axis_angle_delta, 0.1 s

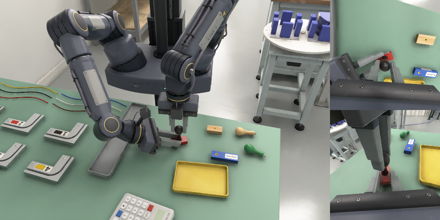R 481 134 20, -35 80 -48, 92 39 -1, 24. L 475 146 68, 0 0 -100, -1 100 0, 26. Camera 1052 233 658, -73 -16 -66, -18 98 -5

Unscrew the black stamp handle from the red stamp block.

right position: -0.1 0.1 -0.1; rotation: 0.42 -0.81 0.40 0.4; gripper: 0.0
left position: 0.2 0.0 -0.1; rotation: -0.01 -0.01 1.00 26.5; gripper: 0.0
